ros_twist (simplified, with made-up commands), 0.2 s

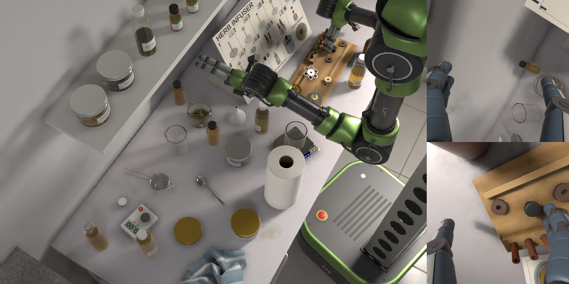R 492 -247 42, -8 -10 -99, 3 99 -10, 126, tips 0 -76 146, 12 74 146, -12 75 146. L 549 334 305, 92 14 -36, -27 -43 -86, 126, tips 0 75 145, 12 -74 147, -12 -74 147. Base. Camera -200 951 1588, 39 -30 -87, -68 -74 -5

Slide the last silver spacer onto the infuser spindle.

right_twist: {linear: {x: 0.000, y: 0.000, z: 0.000}, angular: {x: 0.00, y: 0.00, z: 0.00}}
right_gripper: {position: 0.126}
right_thumb: {thumb_x: 0.000, thumb_y: 0.000, thumb_z: 0.000}
right_index: {index_x: 0.000, index_y: 0.000, index_z: 0.000}
right_middle: {middle_x: 0.000, middle_y: 0.000, middle_z: 0.000}
left_twist: {linear: {x: 0.000, y: 0.000, z: 0.000}, angular: {x: 0.00, y: 0.00, z: 0.00}}
left_gripper: {position: 0.126}
left_thumb: {thumb_x: 0.000, thumb_y: 0.000, thumb_z: 0.000}
left_index: {index_x: 0.000, index_y: 0.000, index_z: 0.000}
left_middle: {middle_x: 0.000, middle_y: 0.000, middle_z: 0.000}
cmd_vel: {linear: {x: 0.000, y: 0.000}, angular: {z: 0.00}}
